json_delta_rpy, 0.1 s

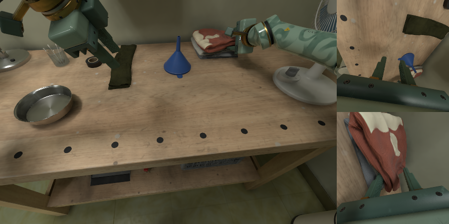R 843 -265 952, 87 15 -48, 47 9 88, 52. L 512 124 1065, 38 -26 -89, 92 10 37, 34. Base. Head 0 50. Camera 202 0 1237, 64 0 -77, 0 -100 0

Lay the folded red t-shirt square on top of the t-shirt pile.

{"right": {"position": {"x": 0.7, "y": 0.3, "z": 0.7}}}
